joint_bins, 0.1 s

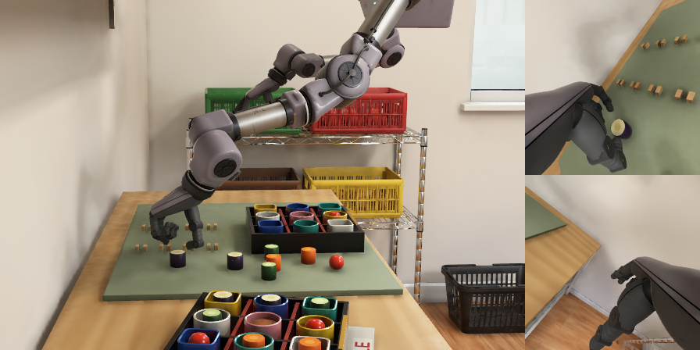R joints -35 45 130 16 -54 34, 340 -380 190, 0 0 -100, 100 0 0, 96, tips 15 -12 123, 26 105 124, 5 106 125, -16 106 122, -40 102 103. L joints 30 26 45 55 -56 -62, 557 458 49, 0 0 -100, -87 50 0, 29, tips 15 -16 108, 24 -76 109, 5 -44 74, -11 -40 66, -27 -38 60. Torso joints 732. Base. Camera 490 1859 478, -7 -98 -20, -100 7 0

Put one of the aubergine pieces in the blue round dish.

128 128 128 128 128 128 255 128 128 128 128 128 128 128 128 128 128 128 128 128 128 128 132 127 119 130 131 122 70 129 126 128 128 130 128 128 128 128 128 128 128 128 128 128 128 128 128 128
